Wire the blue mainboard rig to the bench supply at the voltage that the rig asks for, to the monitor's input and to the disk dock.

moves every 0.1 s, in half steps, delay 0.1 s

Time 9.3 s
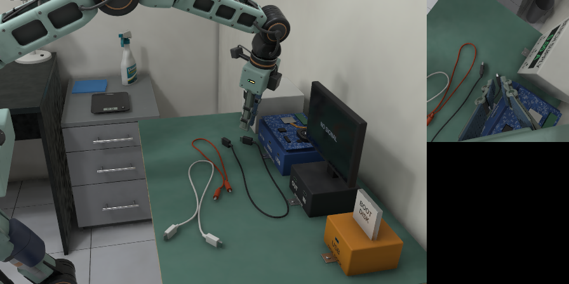C528 R525625518487596525549484586017e454535473

R502510504
hold
hold
hold
R500510500
R498522501e499504507
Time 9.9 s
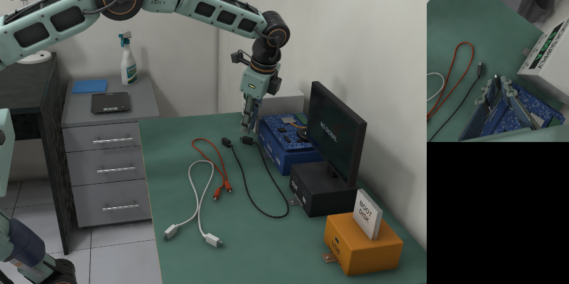C528 R525627518487596525549484586017e455536473

R496532502
R496534500
R495530494
R492518488
R489508479
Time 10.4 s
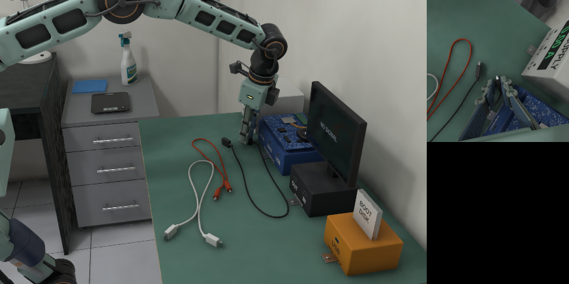C528 R524635518487596525549484586017e455537473

R484502472
R486502476
R489500483
R496500491
hold
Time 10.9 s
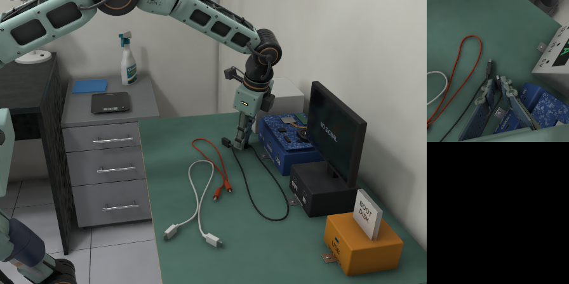C528 R521636513488596525549484586017e454533470

R500500500
hold
R500500500500500500511
hold
hold
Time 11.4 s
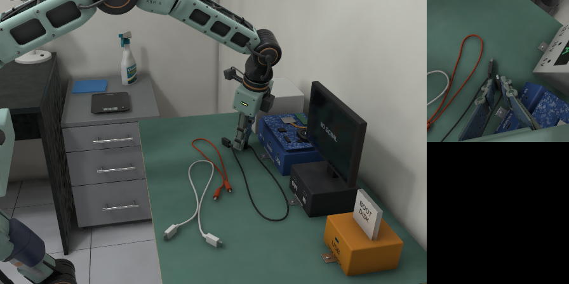C528 R521636512487596525549484586019e454532470

hold
hold
R500494500
R500488500
R499478498501500497500
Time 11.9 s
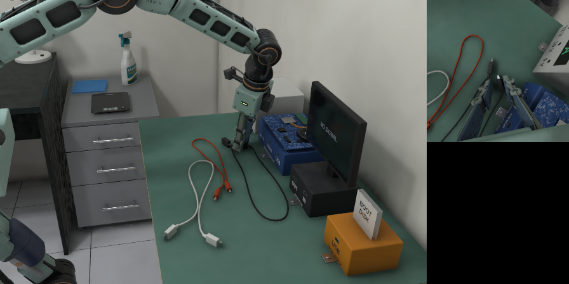C528 R521635512487596525549484586028e453532470

R498474496504500496500
R498476492513500494500
R496482488518500491500
R495490485521500487500
R495496485524500486500
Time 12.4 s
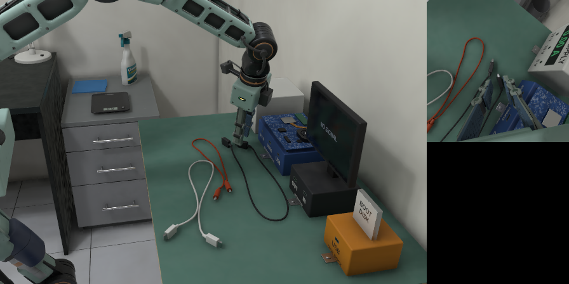C528 R520629510494594535548472583028e450523461

R494498483526500485500
R495498480526500485500
R494498483524500486500e491496419
R496500487521502487500e495506418
R496500491514500493500e497510436
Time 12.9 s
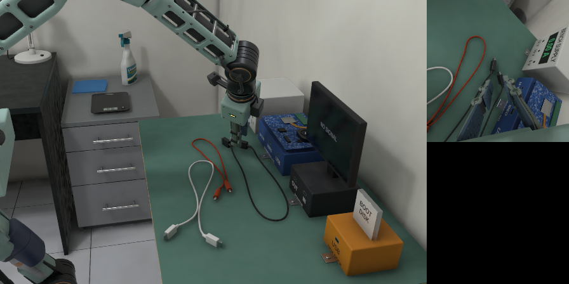C528 R518629506507583555542448574028e447520441

R498498496509500496500e498508461
R500498500e499506480
hold
hold
hold
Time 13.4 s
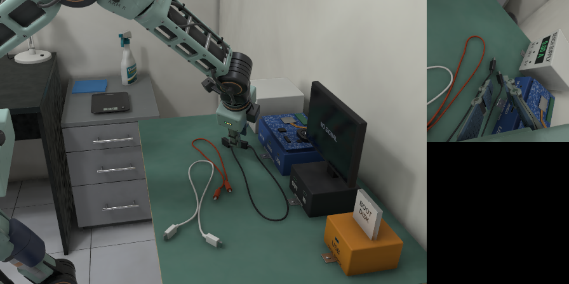C528 R518629505510580559541442571028e447521435

R504510507500498500495
R507518514e515522499
R511526517500498500500e519532493
R510528515502498499500e520534490
R507524510e515528490
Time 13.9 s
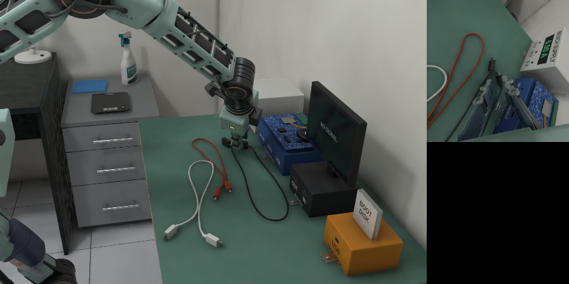C528 R520634508508580560539442571023e450527434

R503516505500500500500e508518494
R504512507498500501500e508514503
R507512514495500503500e510512515
R509512518487500509500e513508540
R508512516478500513500e513502567
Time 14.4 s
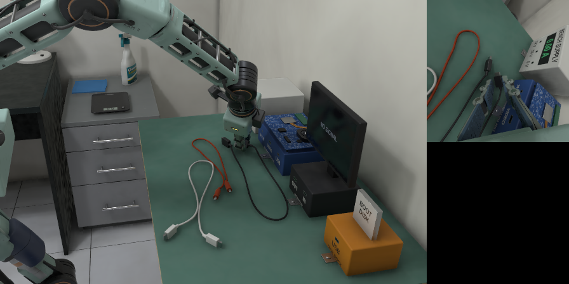C528 R522635511507582557540445573023e453530437

R508514516470500517500
R508514516469500518500
R508514516466500517500
R507514514466500517500
R507514514468500516500
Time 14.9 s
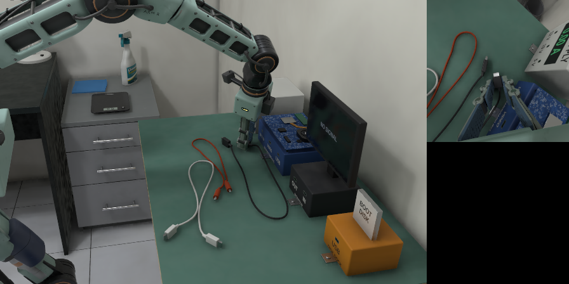C528 R524636514492595530547477585023e456535461

R506514513470500515500
R505512511475500512500
R504510509482500509500
hold
R500506504500500500500
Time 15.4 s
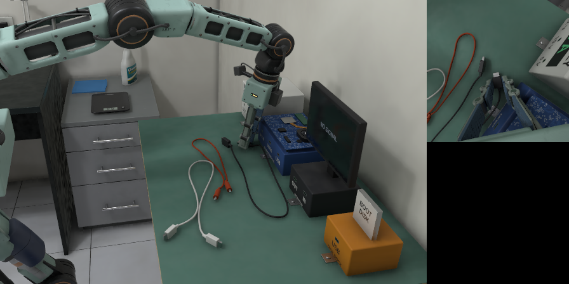C528 R525637516481598510548501588023e459550476

hold
hold
R500506504501500502490
R500506504501500502490
R500506504500498500490
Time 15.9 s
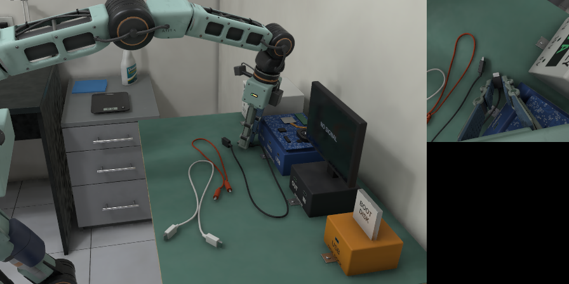C528 R525637516481598511549500587022e459551476

R499506503500498500490
R499506503500500500490
R499506503500500500490
R498502501
R500496500501500502500
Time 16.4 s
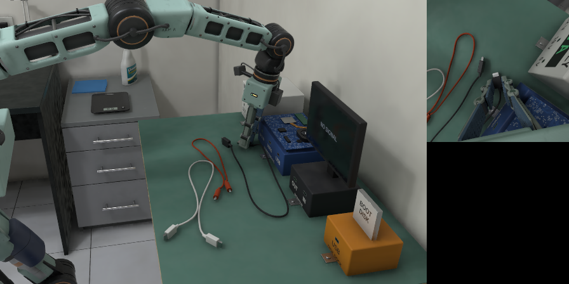C528 R525637516482598510548500588020e459550476

R501482497501504502500
R502468490500510500500
R502462481500518500500
R504464471498526501500
R507468465498532501500
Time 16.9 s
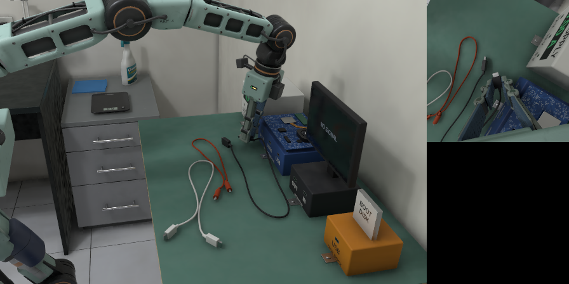C528 R525629512482598513559500581020e458543472

R507472461498536501500
R507474461498538501500
R506476459498538501500
R506478459500538500500
R507478461500538500500
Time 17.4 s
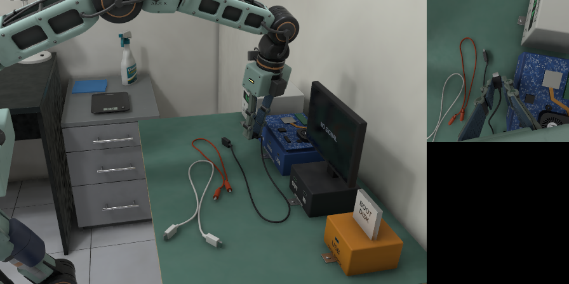C528 R527623503487598517582501558020e456535466

R507480461499536503500
R506482459498538501500
R507484461498538501500
R507484461498536501500
R507490461501536502500
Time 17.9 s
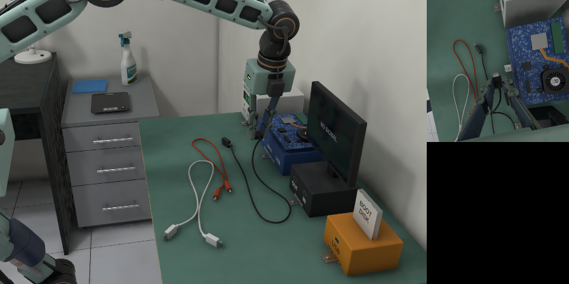C528 R529618492492598520597502525020e452527460

R507492461500538500500
R506492459498538501500
R505494462498536501500
R507496461500536500500
R508496458501538502500
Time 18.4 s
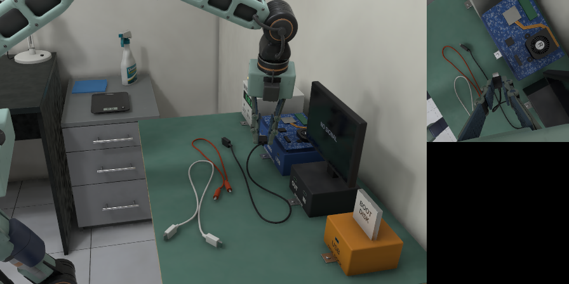C528 R531616480500598521599503486020e449520455

R508498458501538502500
R507500461498536501500
R505502462498536501500
R507502461500538500500
R506504459500538500500
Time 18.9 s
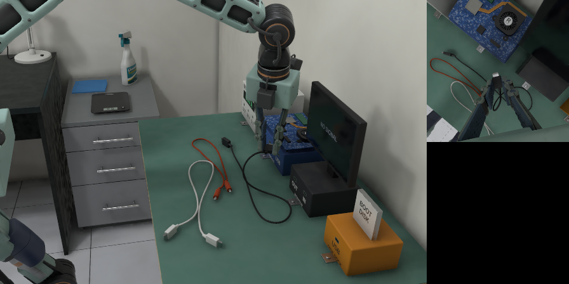C528 R533616470505598521589505455020e447518453

R506506459500538500500
R507508461501538502500
R507510461501536502500
R506512459500536500500
R506514459500538500500
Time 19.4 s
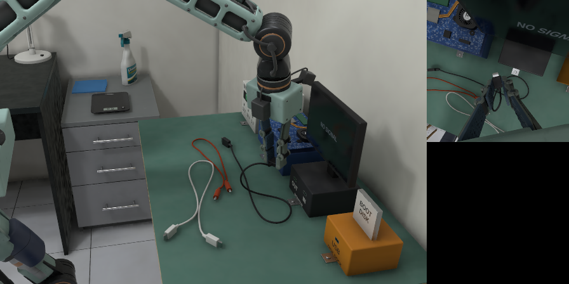C528 R535618458512598518568506427020e446517451

R507516461500538500500
R507522461498536501500
R506528463500536500500
R505530466500532500500
R505526469500526500500
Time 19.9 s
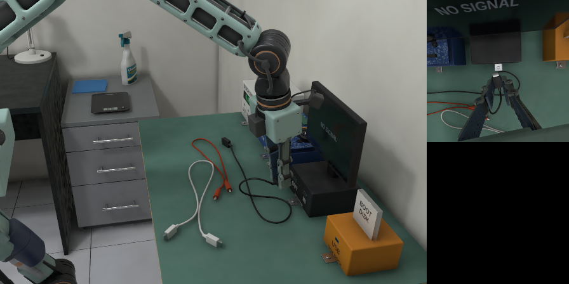C528 R537625447517598513535507407020e447519450

R504518480500518500500
R502510490500510500500
R501504497
hold
hold
hold
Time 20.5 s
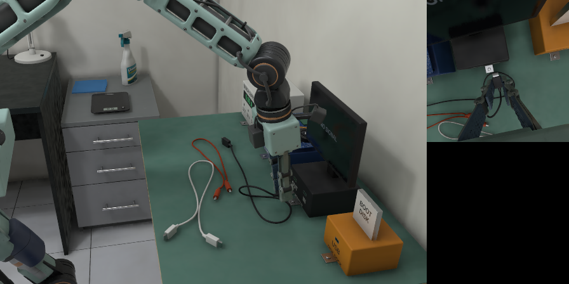C528 R538627444518598512527507404020e448520450

hold
R511500499501506502500
R520502499503510501500
R522502500503510501500
R520500499
R516500501
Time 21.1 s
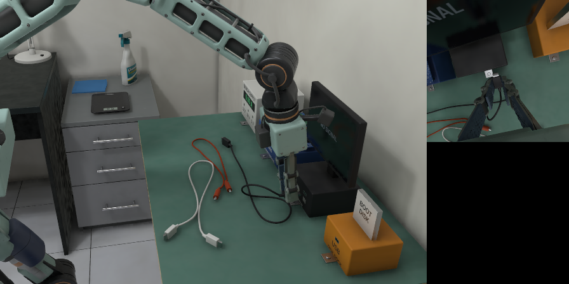C528 R542628444518598512521508403020e451524450

R513500503500502500500
R512500501
R510500502
R507500501
hold
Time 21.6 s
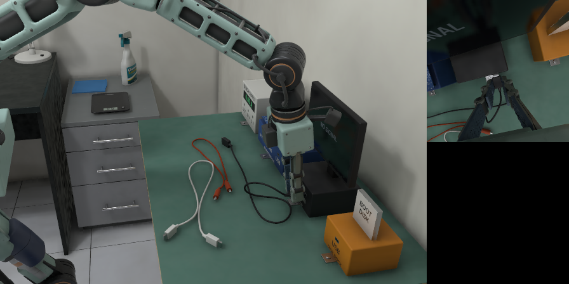C528 R544628444517598512520509402020e452526450

hold
R510500502
R513500503501500497500
R518502504
R521502505500500496500
R523502506
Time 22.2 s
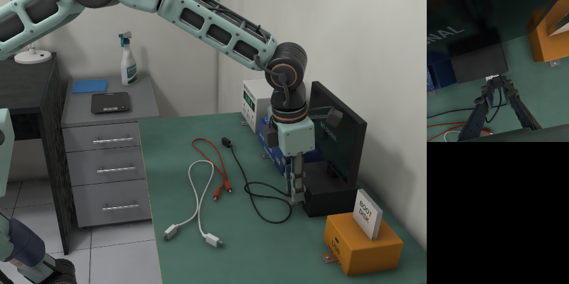C528 R544628444517598512520509402020e453528450

R525504505
R525504505
hold
hold
hold
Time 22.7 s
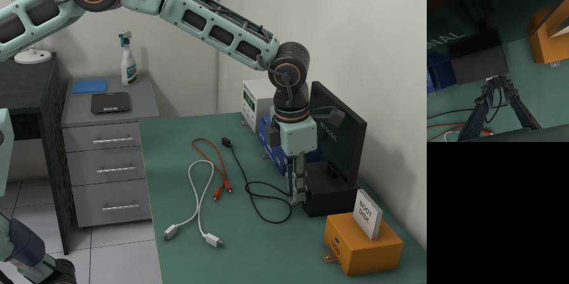C528 R545628444516598512520509402020e454529450

R520504504502498490500
R517506503503498487500
R515504504501502493500
R516502505498508501500
R516502505497504504500
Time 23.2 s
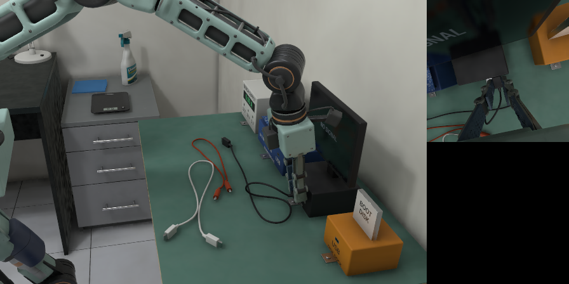C528 R545628444519597513520509402020e453528450

R517502503499498503500
R517502503500498500500
R515504504502500495500
R515504504501500493500
hold
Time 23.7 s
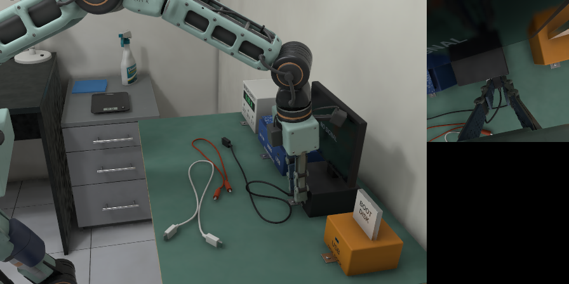C528 R546628444516598512520509402020e454529450

hold
R510502502
R505502502
R500502500499502498500
R497500499
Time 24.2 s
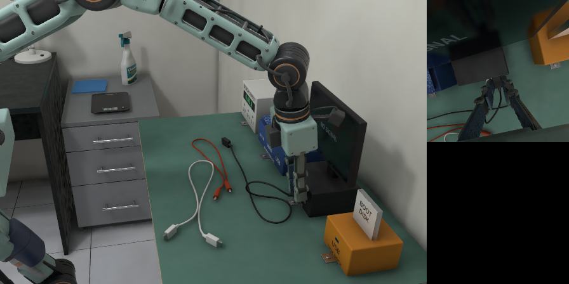C528 R545628444518598512520508402020e453527450

R496500500
hold
hold
R496500500498500501510
R496500500498500501507
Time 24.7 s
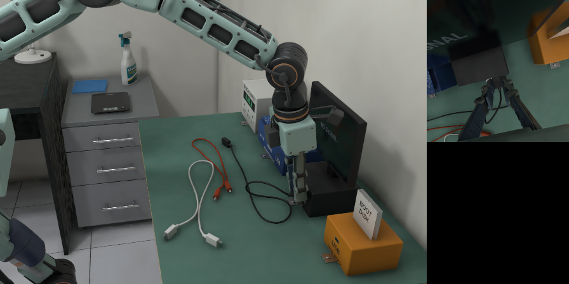C528 R545628444518598511520508402020e452527450

hold
hold
R499496498
R499490498
R496482500500498500500
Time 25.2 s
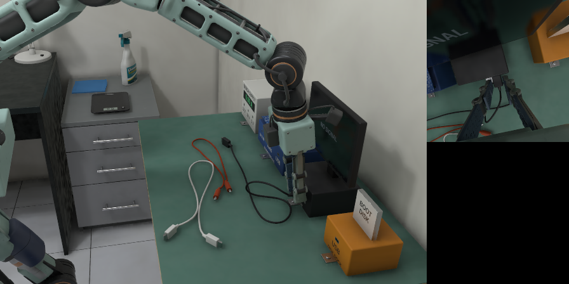C528 R545627444518598511519507402027e452526450

R493472504500494500500
R487466511496486497500e484474513
R481468521494480496500
R479476530491474496500
R478482536490468494500
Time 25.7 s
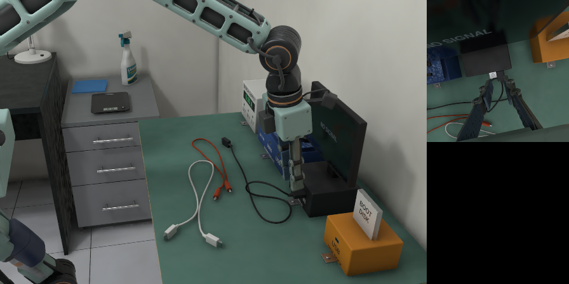C528 R541620447519598510531503405027e447518454

R477488538492466493500
R475488539492466493500
R477490538491466491500
R478492540491466491500
R476494541494466492500
